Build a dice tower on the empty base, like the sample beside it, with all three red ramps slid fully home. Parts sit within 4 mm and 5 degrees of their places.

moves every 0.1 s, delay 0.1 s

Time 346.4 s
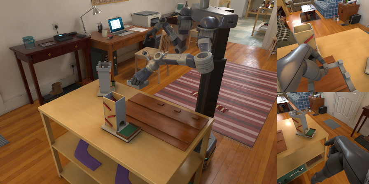C530 R530634697501582443400500498072t515488623i515606624m506544574r490540566l479539559e601652711 L493654543458585531562503578002t515466624i516444625m507455563r490457556l478458551e591597498

L479476459499499502500e504474496
L479478458
L478480458499499501500
L478481458499499501500
L478484458499499501500e493486502
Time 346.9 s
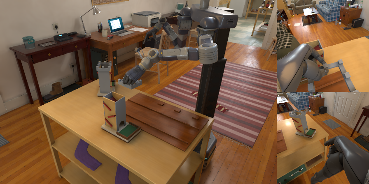C530 R530634697501582443400500498072t515488623i515606624m506544574r490540566l479539559e601652711 L481642520456585529561505579002t515466624i516444625m507455563r490457556l478458551e592586497

L478485457499499501500e491487503
L478487456498499501500e488492504
L477488457e485500505
L478491459499499501500e482503506
L482497464499499501500
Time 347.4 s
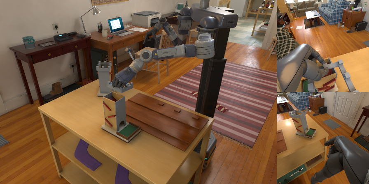C530 R530634697501582443400500498072t515488623i515606624m506544574r490540566l479539559e601652711 L468635496454585527560507579002t515466624i516444625m507455563r490457556l478458551e584583499

L489507476
L496515488499500501500
L499512496
L501504500
hold
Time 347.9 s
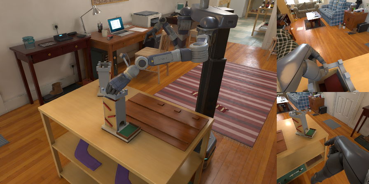C530 R530634697501582443400500498072t515488623i515606624m506544574r490540566l479539559e601652711 L463639487453584526560509579002t515466624i516444625m507455563r490457556l478458551e581588501

hold
hold
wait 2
L502498502t504475490i504523490
hold
hold
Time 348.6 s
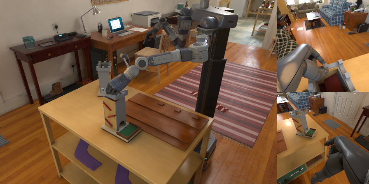C530 R530634697502582443400500498072t515488623i515606624m506544574r490540566l479539559e601652711 L463639487453584526560509580002t515466624i517444626m507455563r490457556l478458551e581588500

L501499500
hold
Lt505476490i503524488
hold
hold
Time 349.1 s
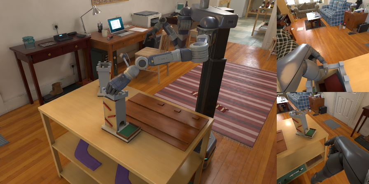C530 R530634697502582443400500498072t515488623i515606624m506544574r490540566l479539559e601652711 L463639487453584526560509580001t514466624i517444626m507455563r490457556l478458551e581588500

hold
hold
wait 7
Lt506475490i504523489
hold
hold
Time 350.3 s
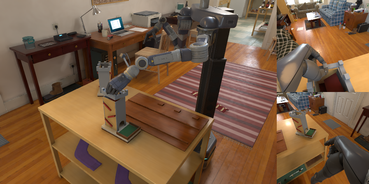C530 R530634697501582443400500498072t515488623i515606624m506544574r490540566l479539559e601652711 L463639487453584526560509580001t515466624i517444626m507455563r490457556l478458551e581588500

hold
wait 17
Lt506475490
hold
hold
hold
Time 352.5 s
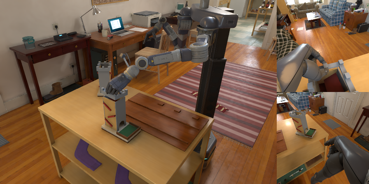C530 R530634697501582443400500498072t515488623i515606624m506544574r490540566l479539559e601652711 L463639487453584526560509580002t517466624i517444626m507455563r490457556l478458551e581588500

hold
hold
hold
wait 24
L502504501500499500500t503475490
L502508500
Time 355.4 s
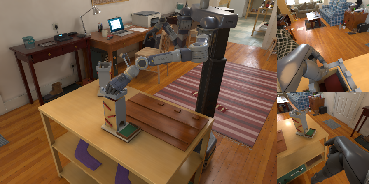C530 R530634697501582443400500498072t515488623i515606624m506544574r490540566l479539559e601652711 L463639487453584526560509580002t517466624i517444626m507455563r490457556l478458551e581588500

L502509500
L501507500499500501500
L499504498
L498502496500500500500
L498501497502500499500e493499503
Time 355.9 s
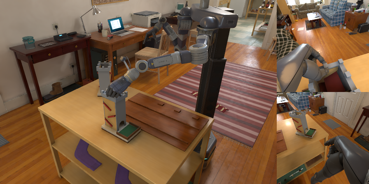C530 R530634697501582443400500498072t515488623i515606624m506544574r490540566l479539559e601652711 L463644486452584525559510580002t517466624i517444626m507455563r490457556l478458551e581591501

L499501499502500498500e495498503
L500501499502500498500
L501502499503500498500
L500501500503500498500
L500501500502500498500
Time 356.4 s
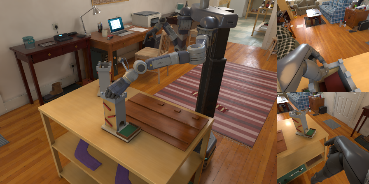C530 R530634697501582443400500498072t515488623i515606624m506544574r490540566l479539559e601652711 L462645485455585529559504580002t517466624i517444626m507455563r490457556l478458551e578591502

L501502500502500498500
L501502500
L502504501501500499500
L502506502
L502504502
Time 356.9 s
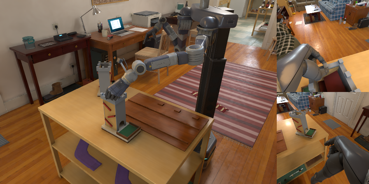C530 R530634697501582443400500498072t515488623i515606624m506544574r490540566l479539559e601652711 L462647485458585531559500580002t517466624i517444626m507455563r490457556l478458551e577593503

hold
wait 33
Lt501487496i501512496
Lt500499500i500501500
Lt500501500i500499500
Lt500503500i500498500
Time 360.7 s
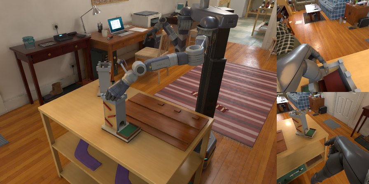C530 R530634697501582443400500498072t515488623i515606624m506544574r490540566l479539559e601652711 L462648486458585531559500580004t517467624i517443626m507455563r490457556l478458551e577593503

Lt500503499i500497499
Lt500507500i499491500m500500502r500501502l500501501
Lt499507500i499489500m500503504r500500504l500502504
Lt499504501i499492500m500502508r500501503l500501503
Lm500501507r500502506l501501506
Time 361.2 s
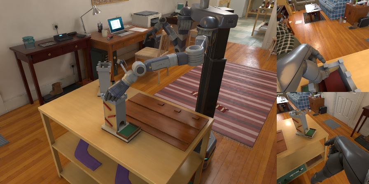C530 R530634697502582443400500498072t515488623i515606624m506544574r490540566l479539559e601652711 L462648486458585531559500580016t516475624i516431626m507458568r490458559l478460554e577593503

Lt499500500i499499500m500499506l501501504
L502492499i499500500r500499503l501501504
L505479498r500500502
L507468496m500500501r500500502
L509463495e507481495
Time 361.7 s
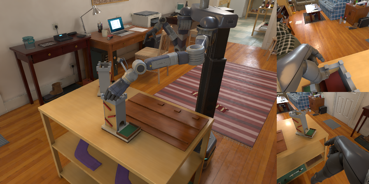C530 R529634697502582443400500498072t515488623i515606624m506544574r490540566l479539559e601652711 L463642485458585531559500580017t515475624i515430626m507457573r490459565l479461559e579590501

L510460494r500501501e508480496
L512457492e510478497
Re499501502 L513456492
L514457491
L512460492
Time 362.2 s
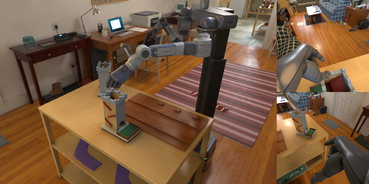C530 R530634697501582443400500498072t515488623i515606624m506544574r490540566l479539559e601652711 L469620481458585531559500580017t515475624i515430626m507457574r490460566l479461560e585577499

L510471494
L506481497
L503492499
hold
hold
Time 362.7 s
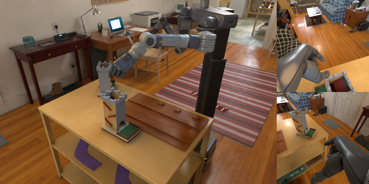C530 R530634697501582443400500498072t515488623i515606624m506544574r490540566l479539559e601652711 L472609478458585531559500580017t515475624i515430626m507457574r490460566l479461560e587574499

hold
hold
hold
hold
hold
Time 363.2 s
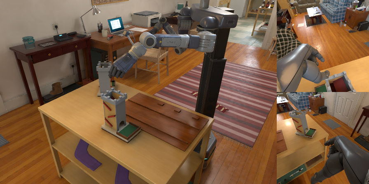C530 R530634697501582443400500498072t515488623i515606624m506544574r490540566l479539559e601652711 L472609478458585531559500580017t515475624i515430626m507457574r490460566l479461560e587574499

hold
hold
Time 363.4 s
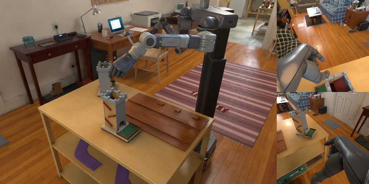C530 R530634697501582443400500498072t515488623i515606624m506544574r490540566l479539559e601652711 L472609478458585531559500580017t515475624i515430626m507457574r490460566l479461560e587574499

hold
hold
hold
hold
hold
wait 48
done
